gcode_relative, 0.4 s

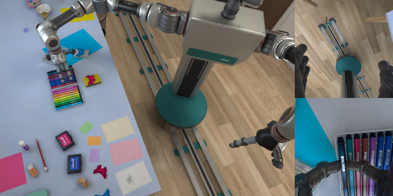R 267 -788 15, -2 10 -100, 84 54 4, 5, tips 0 -13 130, 23 96 135, 0 10 131, -23 97 133. L 661 129 368, 0 0 -100, 0 -100 0, 126, tips 0 76 145, 23 -74 147, 0 -74 147, -23 -74 147. Base. Camera 1004 -279 1115, -52 0 -86, -19 98 11

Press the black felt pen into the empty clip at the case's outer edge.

T1 G91 G1 X0.0 Y0.0 Z0.0 A0.0 B0.0 C0.0 S10.8
T1 M100 (thumb) 0.0 -4.7 0.5
T1 M100 (index) 0.0 -2.6 3.4
T1 M100 (middle) 0.0 4.2 1.2
